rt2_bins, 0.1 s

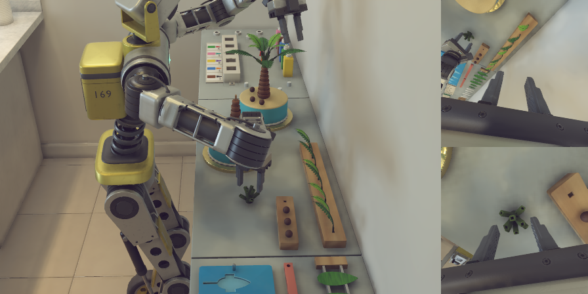R 324 -139 64, 0 0 -100, 81 -59 0, 54. L 493 153 394, 16 -45 -88, 94 34 0, 37. Base. Camera 135 -1393 1001, 7 84 -54, 100 -9 -1

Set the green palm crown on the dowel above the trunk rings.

0 128 128 125 128 128 128 130 128 128 128 128 128 128 169 128 128 128
